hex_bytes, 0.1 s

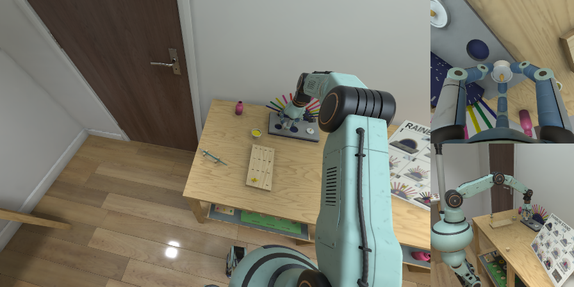R 368 680 557, 1 100 0, -99 1 -12, 32, tips 0 -25 146, 21 12 146, -20 12 146. Base. Head 12 57. Camera 756, 0 84 54, 100 0 0

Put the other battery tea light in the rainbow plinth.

79E846836803807843E0A800800800800800800800800800800800800800800
